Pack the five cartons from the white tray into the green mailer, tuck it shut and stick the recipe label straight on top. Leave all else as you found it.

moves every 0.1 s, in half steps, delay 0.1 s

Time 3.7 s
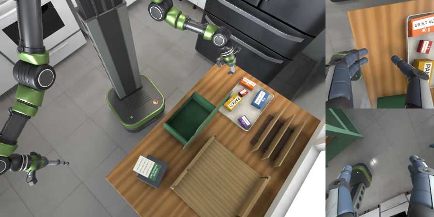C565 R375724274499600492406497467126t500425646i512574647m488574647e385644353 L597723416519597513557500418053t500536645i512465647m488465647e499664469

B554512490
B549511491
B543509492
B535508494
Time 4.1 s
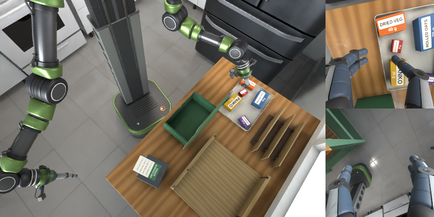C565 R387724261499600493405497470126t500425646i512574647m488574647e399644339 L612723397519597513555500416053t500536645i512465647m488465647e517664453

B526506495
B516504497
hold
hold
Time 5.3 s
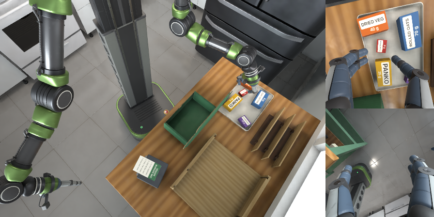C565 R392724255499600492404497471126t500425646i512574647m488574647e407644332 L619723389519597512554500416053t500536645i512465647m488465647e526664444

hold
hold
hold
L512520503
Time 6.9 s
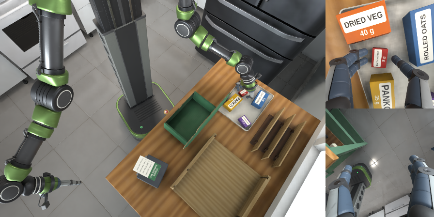C565 R391724256499600492404497471126t500425646i512574647m488574647e406644332 L624741390519597512554500416053t500536645i512465647m488465647e532663440

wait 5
Lt500495500i500505500m500505500
hold
Lt500495500i500505500m500505500
L501500503t500495500i500505500m500505500
Lt500495500i500505500m500505500
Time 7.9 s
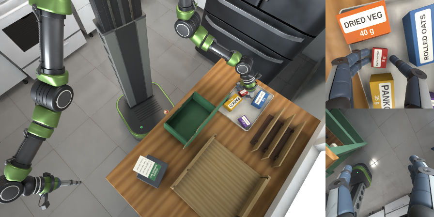C565 R391724256499600492404497471126t500425646i512574647m488574647e406644332 L624741390519597512554500416044t500531645i512470647m488469647e532663440

Lt500495500i500505500m500505500
Lt500495500i500505500m500505500
Lt500495500i500505500m500505500
Lt500495500i500505500m500505500
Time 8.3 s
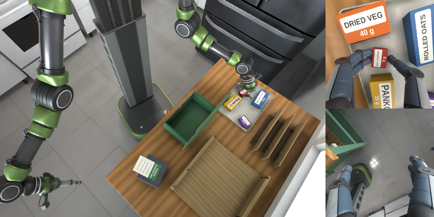C565 R391724256499600492404497471126t500425646i512574647m488574647e406644332 L624741390519597512554500416033t500525645i512475647m488474647e532663440

Lt500501500i500501500m500505500
L501500503t500497499i500503499m500502499
Lt500493498i500505499m500504499
Lt500491497i500506498m500504498
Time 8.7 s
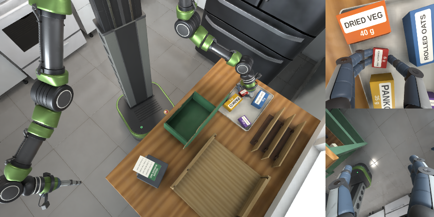C565 R391724256499600492404497471126t500425646i512574647m488574647e406644332 L624741390519597512554500416031t500525646i512477647m488476647e532663440

hold
L501484503t500492498i500507498m500506499
L501458503m500506499
L493424503500504500500
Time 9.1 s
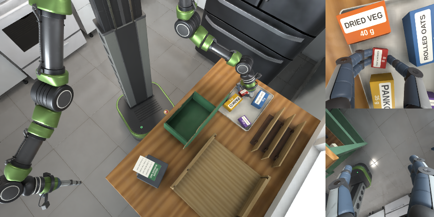C565 R391724256499600492404497471126t500425646i512574647m488574647e406644332 L624740390519597512554500416029t500523645i512477647m488476646e532663440

L479394505502508501500
L452386510502518504500
L418396514504530508500
L387420517505542511500
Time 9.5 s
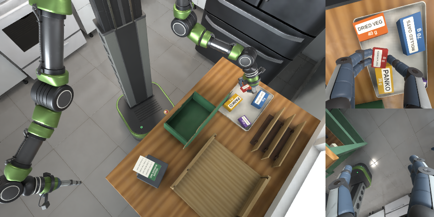C565 R391724256499600492404497471126t500425646i512574647m488574647e406644332 L621726390519597512549501413029t500523645i512477647m488476647e528664443

L365446517507552512500
L354464511507558512500
L349476501507564512500
L352482483505568511500
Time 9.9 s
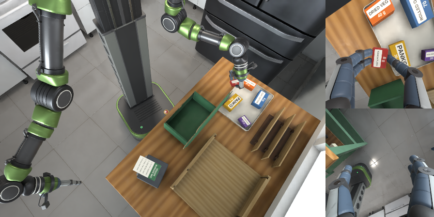C565 R391724256499600492404497471126t500425646i512574647m488574647e406644332 L601717392517598510525506403029t500523645i512477647m488476647e516664450

L355484464504570508500
L361490444501568506500
L368494427501564503500
L376500412496556502500
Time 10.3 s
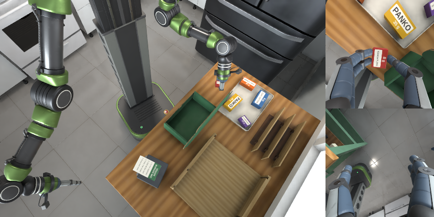C565 R391724256499600492404497471126t500425646i512574647m488574647e407644332 L579714386517598507489509401029t500523645i512477647m488476647e508663458

L381504404494550501500
L385506399493546500500
L387508396491542499500
L388508394490540500500
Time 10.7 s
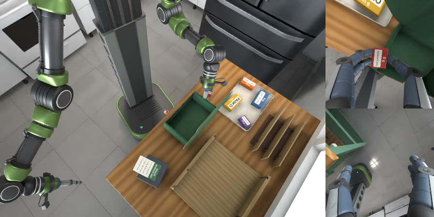C565 R391724256499600492404497471126t500425646i512574647m488574647e407644332 L561714372519598500463507407029t500523645i512477647m488476647e510663461

L389510393490538500500
L392510389490536500500
L392512389490534500500
L400510398490530500500
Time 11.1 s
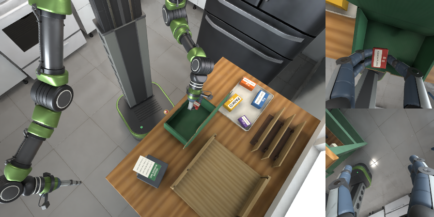C565 R391724256499600492404497471126t500425646i512574647m488574647e407644332 L542716353518598491444503418029t500523645i512477647m488476647e518664456

L416508414490526500500
L439506437493518500500
L464504463
L482500483497506501500
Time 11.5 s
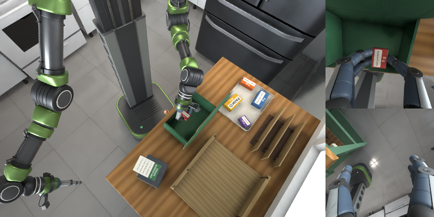C565 R391724256499600492404497471126t500425646i512574647m488574647e407644332 L532717342518597486435501424029t500523645i512477647m488476647e520664449

hold
hold
hold
L501500503
L502514501
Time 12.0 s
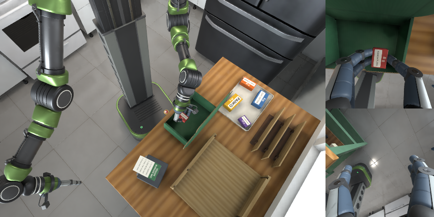C565 R391724256499600492404497471126t500425646i512574647m488574647e407644332 L530717340517597485434500425029t500523645i512477647m488476647e520664448

L506538499500498500500
L508564496500496500500
L509584494
L508594496500496500500
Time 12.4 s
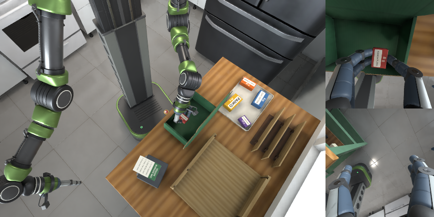C565 R391724256499600492404497471126t500425646i512574647m488574647e407644332 L531722340517597485434500425029t500523645i512477647m488476647e520664447

L506594499
L503584502
L501564503
L501544503
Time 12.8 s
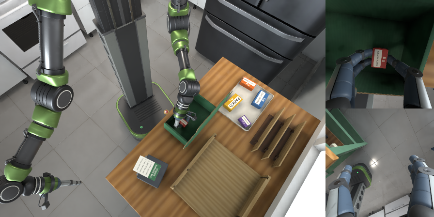C565 R391724256499600492404497471126t500425646i512574647m488574647e407644332 L532736339517597486435500424029t500523645i512477647m488476647e520664444

hold
hold
L501502503
hold
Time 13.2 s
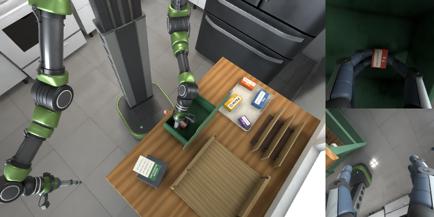C565 R391724256499600492404497471126t500425646i512574647m488574647e407644332 L532741339517597486435500424029t500523645i512477647m488476647e521664443

hold
Lt500497499i500504499m500503499
L501496503t500499500i500501500m500501500
Lt500502500i500498500m500498500
L501490503t500503500i500497500m500497500
L498470506t500504500i500496500m500496500
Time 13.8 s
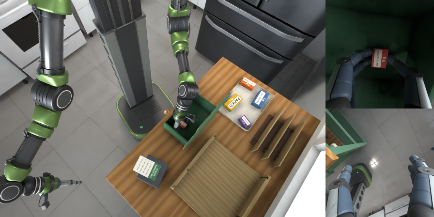C565 R391724256499600492404497471126t500425646i512574647m488574647e407644332 L532741339517597486435500424032t500525645i512475647m488475647e521664443

L495444507t500508500i500492500m500492500
L490408510t500515500i500485500m500485500
L489382512t500522500i500479500m500478500
L489380512t500526500i500474500m500474500
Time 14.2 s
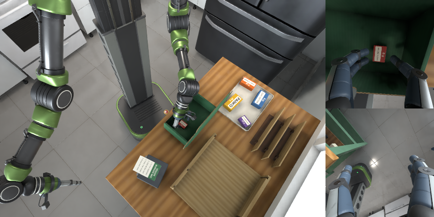C565 R391724256499600492404497471126t500425646i512574647m488574647e407644332 L531733340517597485435500424054t500536646i512465647m488464647e520664445

L492396512t500521500i500480500
L494430508
Li500495499
hold
